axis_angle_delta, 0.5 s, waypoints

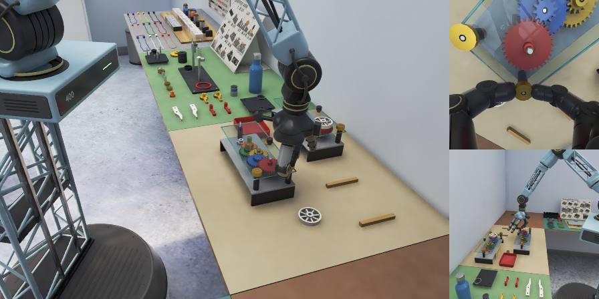R 705 24 95, 2 6 -100, 29 96 7, 18, tips 0 -23 157, 30 114 165, 0 19 159, -30 112 168. Base. Camera 669 -787 666, -14 83 -54, 99 17 0

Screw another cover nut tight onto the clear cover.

position: 0.0 0.0 0.2; rotation: 0.00 0.00 -1.00 53.0; gripper: 0.3; thumb: 0.0 1.8 -1.0; index: 0.0 -1.5 1.0; middle: 0.0 -2.9 -1.8; ring: 0.0 -0.6 0.4
base: 0.0 0.0 0.0
